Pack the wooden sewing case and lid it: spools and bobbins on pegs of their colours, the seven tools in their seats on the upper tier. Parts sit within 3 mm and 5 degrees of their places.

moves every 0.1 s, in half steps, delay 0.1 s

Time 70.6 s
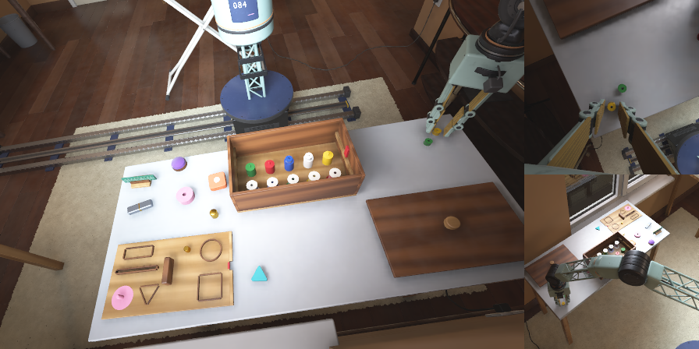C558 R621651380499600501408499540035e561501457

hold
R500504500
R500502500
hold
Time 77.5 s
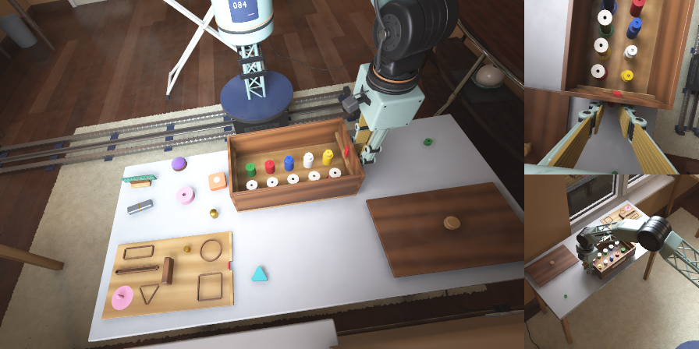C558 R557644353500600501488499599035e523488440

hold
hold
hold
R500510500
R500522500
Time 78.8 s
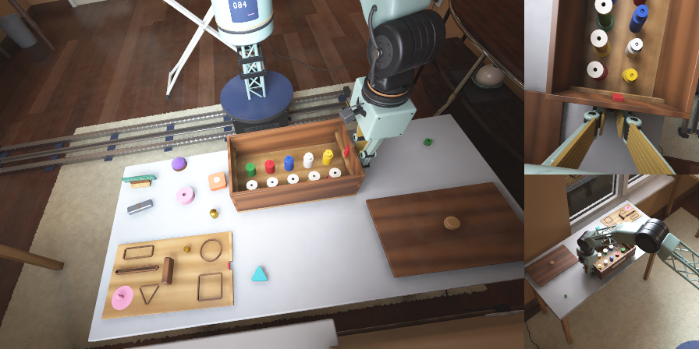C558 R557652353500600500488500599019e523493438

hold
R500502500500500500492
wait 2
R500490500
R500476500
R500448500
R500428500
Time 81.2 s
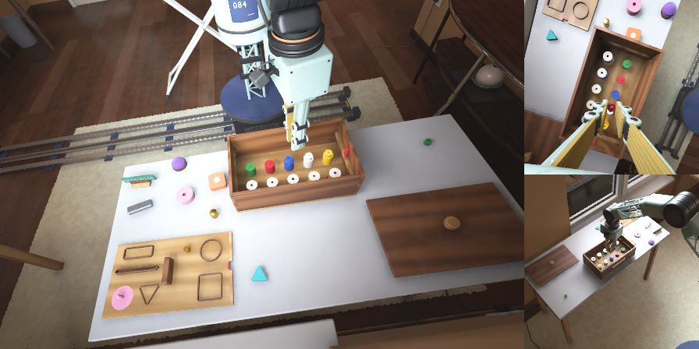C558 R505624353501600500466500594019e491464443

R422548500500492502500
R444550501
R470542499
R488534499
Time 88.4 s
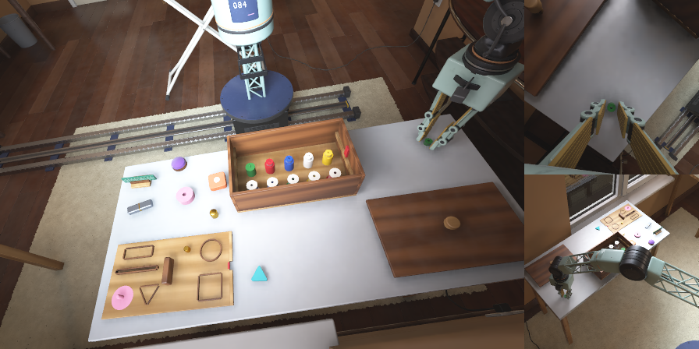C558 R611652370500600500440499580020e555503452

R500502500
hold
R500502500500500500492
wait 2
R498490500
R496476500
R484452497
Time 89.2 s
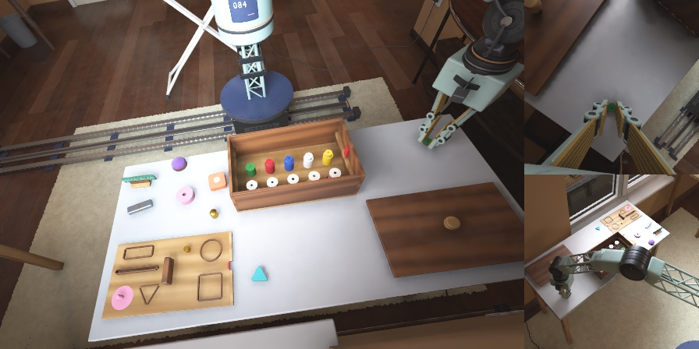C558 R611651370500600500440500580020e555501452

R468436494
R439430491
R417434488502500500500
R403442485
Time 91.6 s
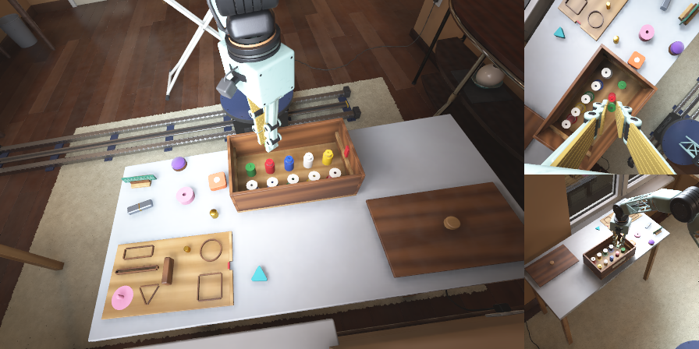C558 R490623352501600501440500580020e479464441

R450556492
R476552497
R492540498
R500524500
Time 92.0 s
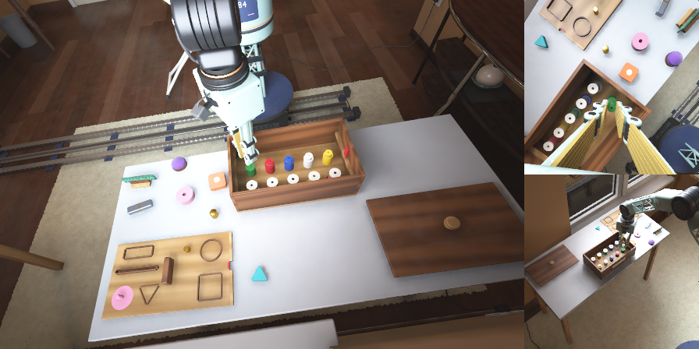C558 R481634351501600501440500580020e475470437

R502512502
R502506502
hold
hold
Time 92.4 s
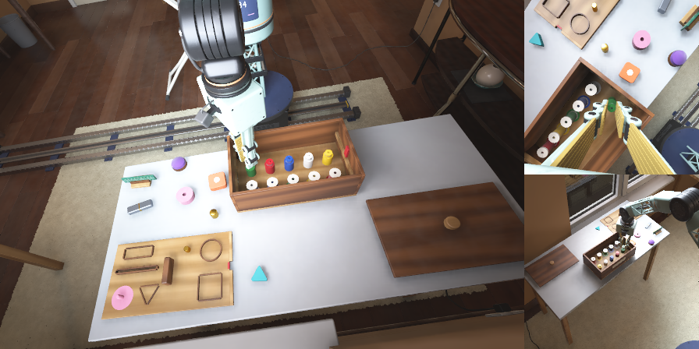C558 R481636351500600500440500580020e476471437

hold
R500504500
R500510500
R500514500
R500516500
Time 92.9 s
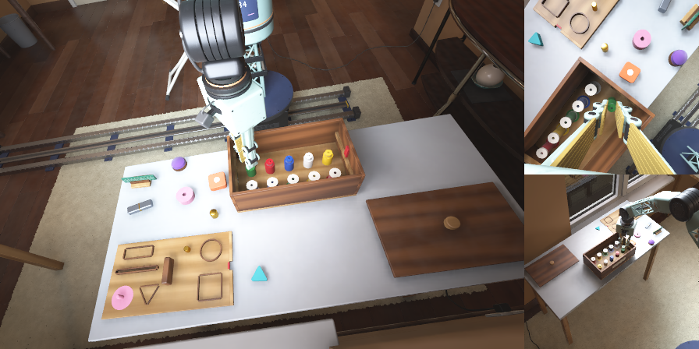C558 R481637351500600500440500580020e476472436

R500516500
R500516500
R500512500
R500508500
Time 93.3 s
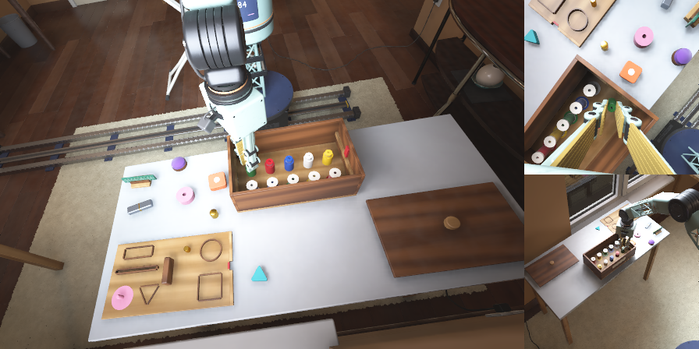C558 R481641351500600500440500580020e476474435

hold
R500502500
hold
hold
R500500500500500500510
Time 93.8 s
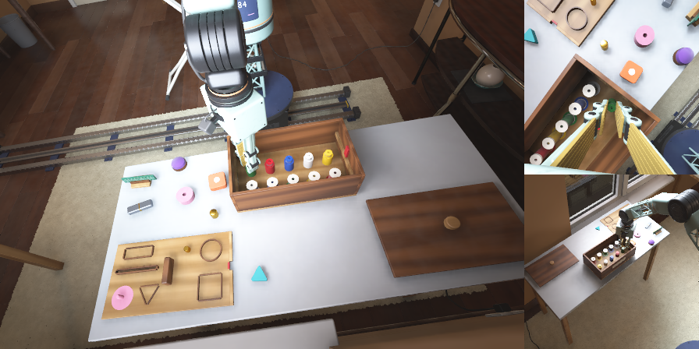C558 R481641351500600500440500580020e476475435

R500500500500500500505
hold
hold
hold
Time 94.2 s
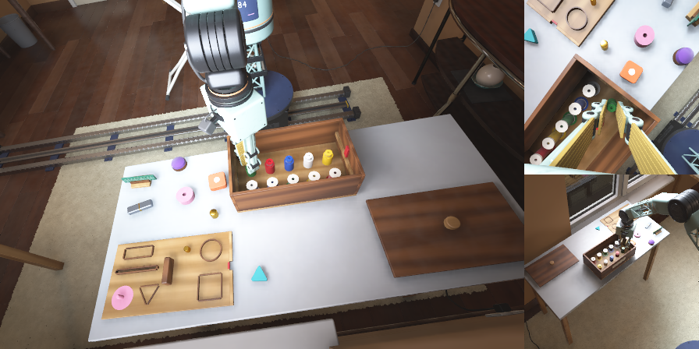C558 R481641351500600500440500580025e476475435

hold
R500490500
R500474500
R500448500
R498428498
R494416490500498500500
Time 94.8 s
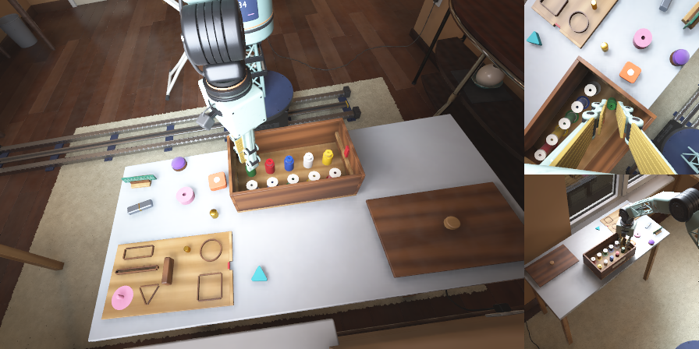C558 R481634351500600500440500580025e475469438

R485416479498494502500
R468432456496486506500
R453448434494478508500
R442470421493472510500
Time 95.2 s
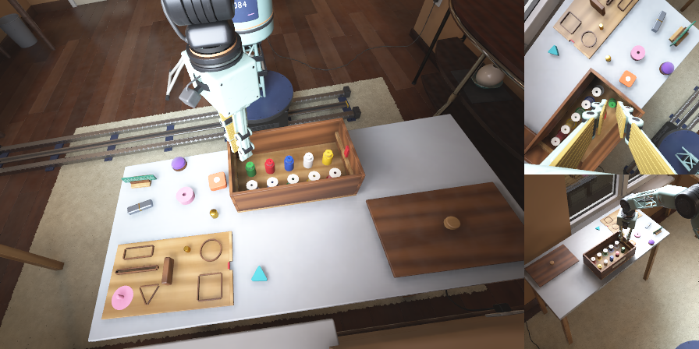C558 R477618345497600497435501576025e473464441

R440484419491468510500
R444496421488464509500
R446506425488464509500
R446510427486464509500
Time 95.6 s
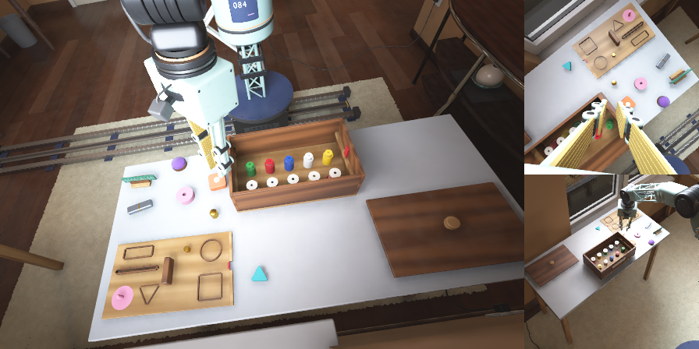C558 R465615329493599491419500559025e468471437

R448510428486464507503
R450514430486464507500
R451516430486464505500
R450522430484462505500
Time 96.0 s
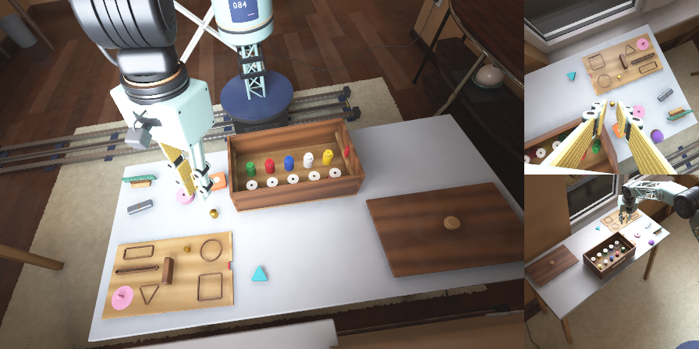C558 R455617315493598483407499537027e462480433

R448524428484462503500
R444528425484464503500
R442532419482466501500
R442542419482468501500
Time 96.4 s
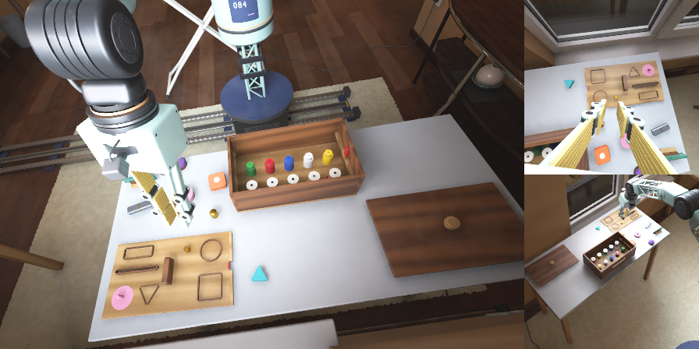C558 R444621300497596474401500511028e454492428

R444546423482470501500
R455550434484478499500
R465552450486486499500
R481546471
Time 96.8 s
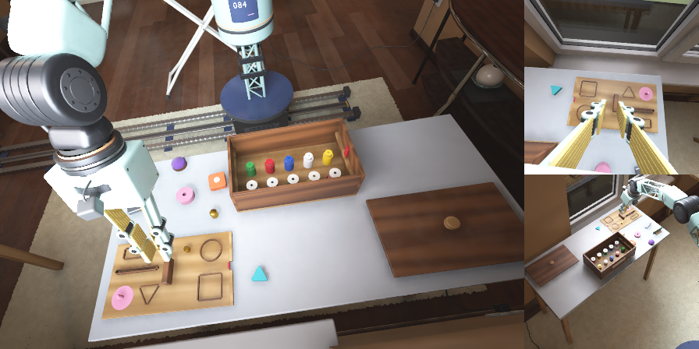C558 R434630286503594466400500493028e445511424

R491538486
R498524496
R500516500
hold
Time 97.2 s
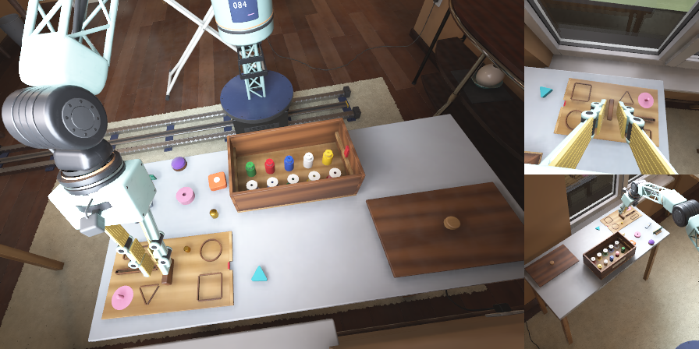C558 R432636283503593463400500491028e445515423

R500502500
hold
hold
R500510500
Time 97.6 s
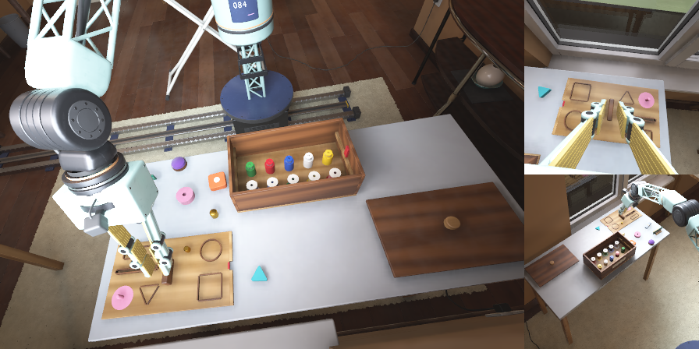C558 R432637283503593463400500492028e445515423

R500520500
R500536500
R500542498
R500540500
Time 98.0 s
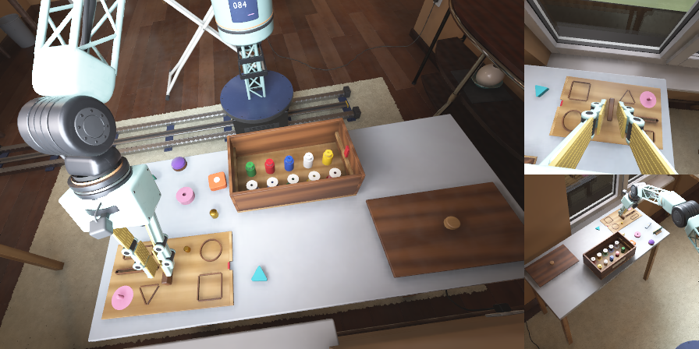C558 R432642283503593463400500492028e444519422

R500536500
R500522500
R500512500498498500480
R500504500
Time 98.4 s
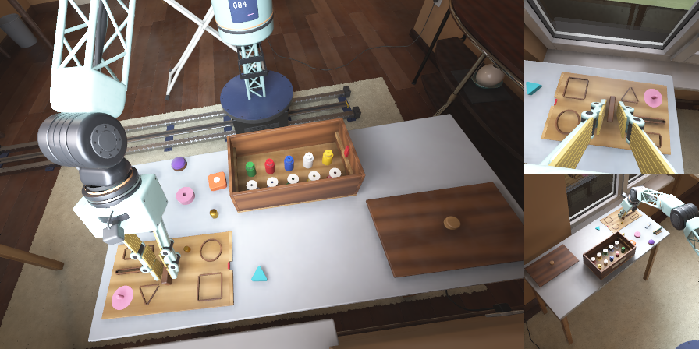C558 R432648283503593463400500491028e444523422

R500502500500500500500
hold
hold
hold
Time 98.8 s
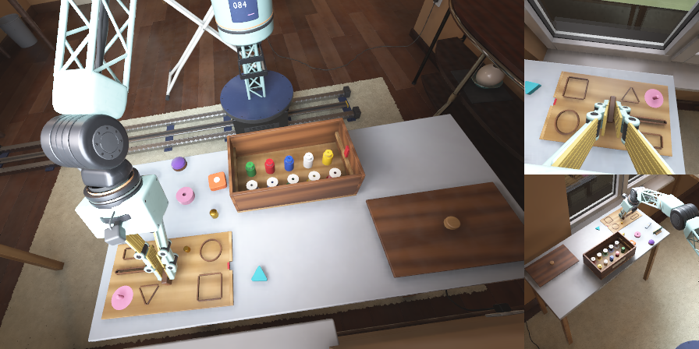C558 R432649283503593463400500491013e444523422

hold
R500490500
R500476502
R504448504
R510422507
R523404519
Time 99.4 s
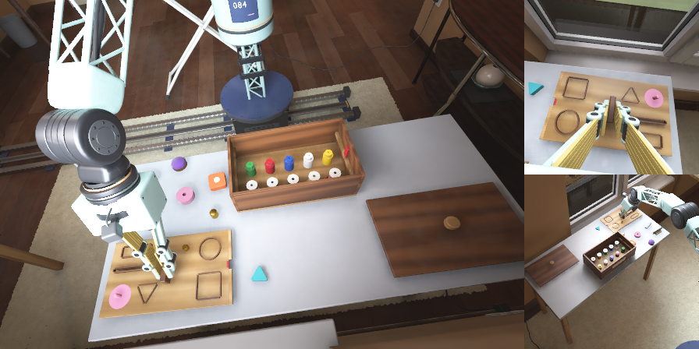C558 R433642283503592462400500491013e445514423

R536400530
R550406544
R561418555
R571434563504498500500
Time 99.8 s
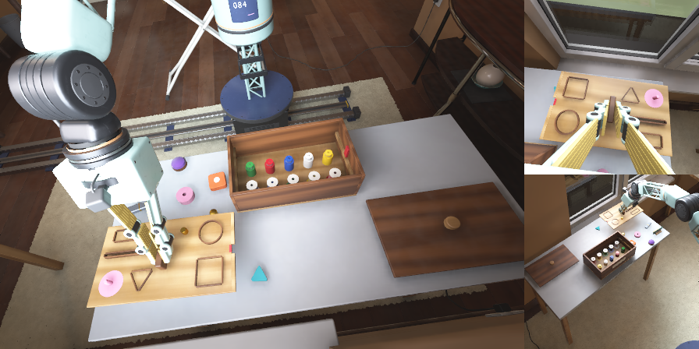C558 R441623290503592461400500491013e451490429

R577442566
R581454568
R584464570
R584472572
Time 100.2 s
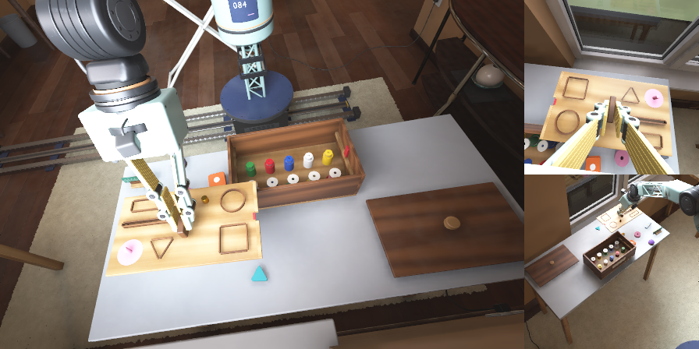C558 R458612306503592461400499491013e460470438

R586478574504498500500
R588484576
R588490574
R588494574506498498500
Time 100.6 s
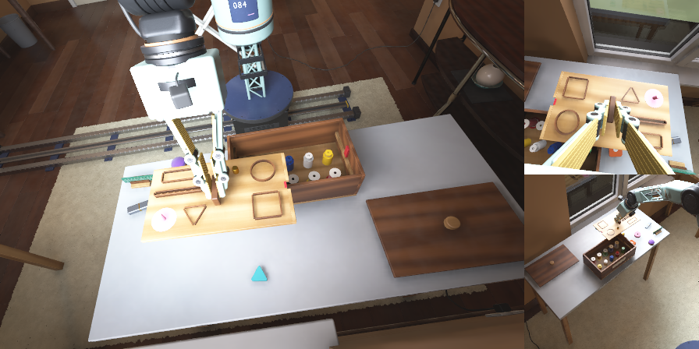C558 R474609319503592461400499490013e471456446

R586498574
R588504576504498500500
R588510574502498500500
R586516574
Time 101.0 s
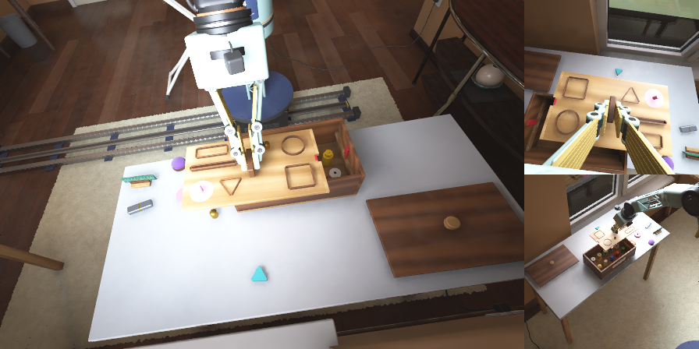C558 R494609336503592461401499489013e481448452

R580522570
R569528559504498498500
R552534543
R529536525
